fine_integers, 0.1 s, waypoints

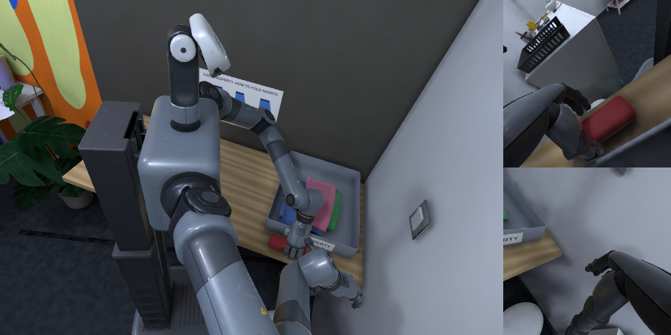R 472 -256 182, 0 0 -100, 100 -8 0, 96, tips 17 -13 122, 29 102 125, 6 107 125, -18 107 121. L 431 -17 43, 9 17 -98, 36 91 19, 62, tips 17 -7 124, 27 -86 125, 6 -86 125, -16 -87 121. Base. Camera 96 -531 954, 17 71 -69, 98 -11 14
47183,-25567,18168,23081,21266,-23,9600,1652,-1269,12191,2866,10221,12473,560,10705,12459,-1801,10718,12104,43069,-1693,4329,5803,30196,2867,6205,1683,-728,12375,2711,-8577,12465,560,-8587,12476,-1614,-8666,12144,0,0,0

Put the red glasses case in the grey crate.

47219,-25560,18131,23081,21267,-23,9600,1665,-1268,12194,2933,10584,12328,560,10726,12456,-1749,10748,12107,43080,-1592,3320,5812,30189,2923,6155,1692,-745,12371,2700,-8597,12465,560,-8606,12479,-1598,-8685,12144,-9,0,-3
